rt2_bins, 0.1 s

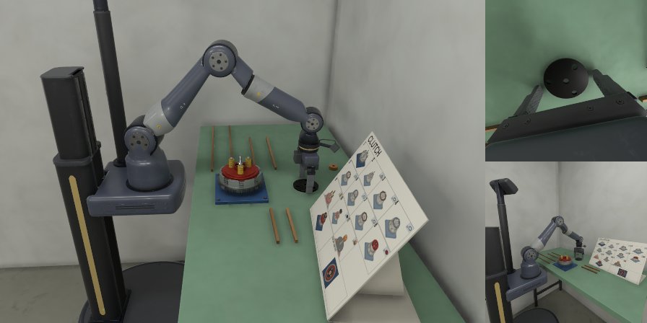R 597 -68 17, -1 0 -100, 2 -100 0, 100. Base. Camera 323 -1191 653, 5 90 -44, 100 -5 0

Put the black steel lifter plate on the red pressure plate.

0 128 128 128 128 128 128 22 128 128 128
